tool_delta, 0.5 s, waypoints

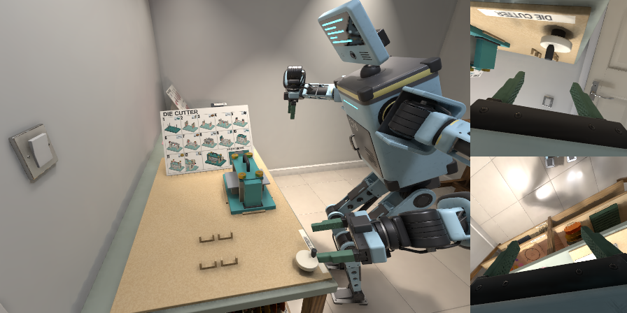R 294 317 1172, 0 100 0, -12 0 -99, 110. L 189 416 384, -93 34 17, -18 0 -98, 82. Base. Camera 1359, -1 43 90, 100 3 0

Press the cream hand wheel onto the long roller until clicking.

R500500500 L511499504500501500500 B500500500
